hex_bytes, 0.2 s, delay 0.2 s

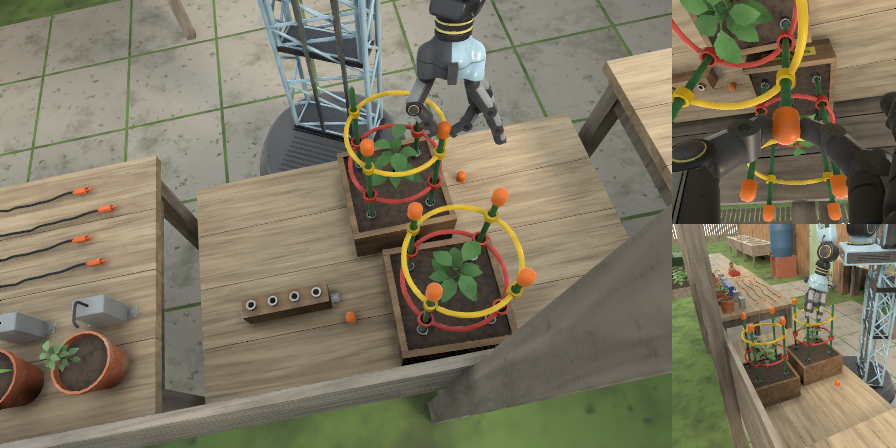R 126 722 528, -2 94 -35, 100 0 -8, 17, tips 0 -20 174, 30 95 176, 0 21 177, -30 100 174. Base. Camera 1158, -10 90 42, 99 11 0

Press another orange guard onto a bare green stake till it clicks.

7E58057BA800800800E3A80073D84E80080080080093389380080E802800800800
